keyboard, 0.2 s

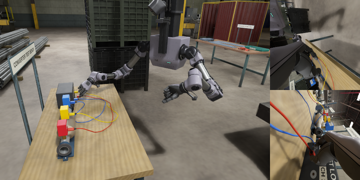R -449 650 1386, -69 69 -23, 13 -20 -97, 3, tips 16 33 124, 21 58 125, 5 45 62, -12 43 55, -28 40 51. L 194 511 1034, -79 58 -17, 6 -20 -98, 17, tips 15 -24 124, 22 -69 126, 5 -43 74, -11 -40 66, -27 -38 60. Base. Camera 708, 1 39 92, 100 -2 0

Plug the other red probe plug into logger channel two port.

R> a5 s1 x3
